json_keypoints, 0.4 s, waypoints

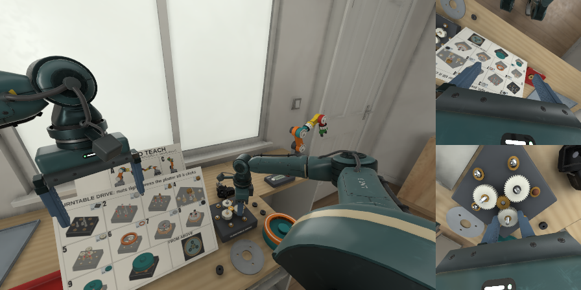R 403 -462 72, 0 2 -100, 68 -73 -1, 37. L 411 -64 356, 0 0 -100, 0 100 0, 110. Base. Camera 97 -61 574, 68 -62 -40, -67 -74 0
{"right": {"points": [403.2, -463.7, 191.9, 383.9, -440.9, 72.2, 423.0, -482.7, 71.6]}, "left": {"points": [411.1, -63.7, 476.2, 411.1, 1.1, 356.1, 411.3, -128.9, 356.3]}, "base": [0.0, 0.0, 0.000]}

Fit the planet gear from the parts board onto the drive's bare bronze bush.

{"right": {"points": [405.0, -468.7, 188.9, 387.8, -448.8, 69.1, 422.6, -486.1, 68.7]}, "left": {"points": [411.8, -64.7, 475.9, 411.7, 0.3, 355.9, 411.9, -129.7, 355.9]}, "base": [0.1, -0.1, 0.000]}
